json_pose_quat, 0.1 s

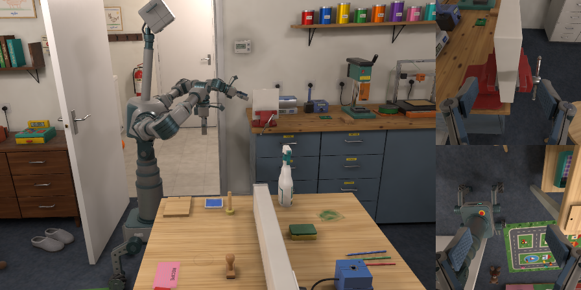R 367 -274 254, 0 -1 -100, 0 -100 1, 96. L 637 323 292, 91 0 -41, -1 -100 -2, 80. Base. Camera 422 -1992 796, 1 94 -34, 100 -2 -3
{"right": {"position": [0.367, -0.274, 0.254], "rotation": [0.003, 1.000, -0.001, 0.001], "gripper": 0.096}, "left": {"position": [0.637, 0.323, 0.292], "rotation": [0.005, -0.840, 0.009, -0.542], "gripper": 0.080}, "base": [0.000, 0.000, 0.000]}

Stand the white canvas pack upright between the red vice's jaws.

{"right": {"position": [0.367, -0.273, 0.254]}, "left": {"position": [0.607, 0.324, 0.306], "rotation": [0.005, -0.841, 0.009, -0.541]}}
